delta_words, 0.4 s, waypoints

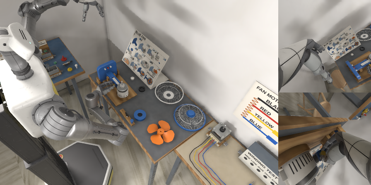R -183 1082 950, 83 2 56, -50 46 73, 14, tips 16 35 134, 25 66 135, 6 65 134, -11 62 132. L -282 645 1141, 0 100 0, -83 0 -56, 104, tips 9 10 133, 25 -112 135, 7 -113 135, -11 -113 131. Base. Camera 1959, 1 77 63, 100 -1 0

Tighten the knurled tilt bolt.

R down 3 tipaway 41 ccw 1 tipleft 28 close 14t501513496i498493497m500499500r500500500 L right 1 tipaway 0 B500500499
